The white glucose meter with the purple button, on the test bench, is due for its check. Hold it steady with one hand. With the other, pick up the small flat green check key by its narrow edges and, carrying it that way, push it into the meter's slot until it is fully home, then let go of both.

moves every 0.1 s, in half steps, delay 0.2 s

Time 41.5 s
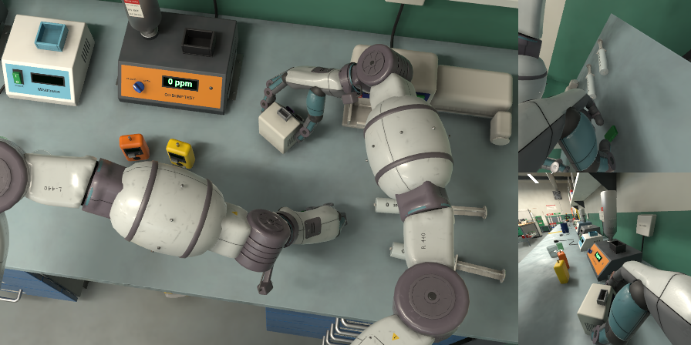C570 R508818391459581458429500570070t522513653i530603654m506604654e563770287 L519826342490586549401496487018t524469633i525414635m508446593e392737332

L498524500
L498520502
L500516500
L502510500
Li500500501
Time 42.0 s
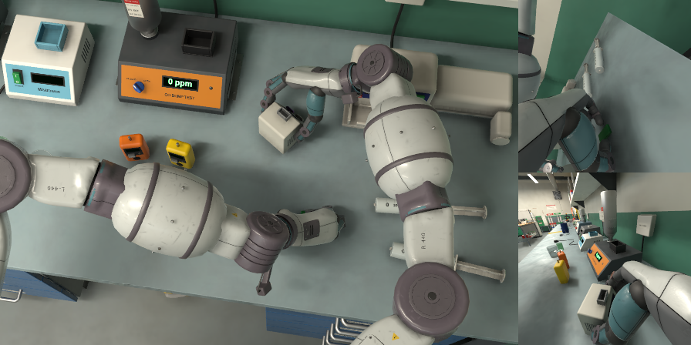C570 R508818391459581458429500570070t522513653i530603654m506604654e563770287 L519830342491586549401497487018t524469633i525415634m508446593e392741333

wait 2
Lt500497500i500502501
Lt500495500i500504501
hold
Li500504501
Lt500498500i500504501
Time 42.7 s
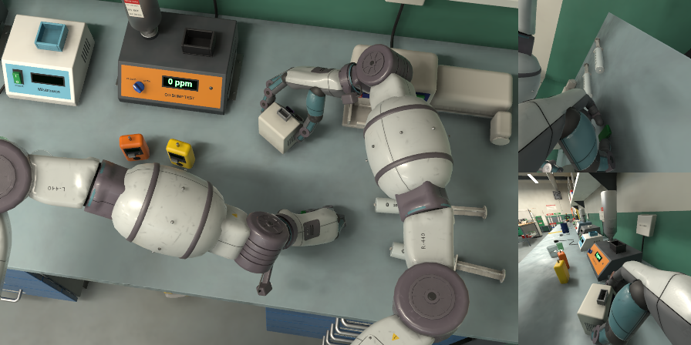C570 R508818391459581458429500570070t522513653i530603654m506604654e563770287 L519830342491587549401497487013t524465633i526418634m508446593e392741333

hold
Lt500498500i500504501
Lt500498500i500504501
Lt500498500i500504501
Lt500498500i500504501
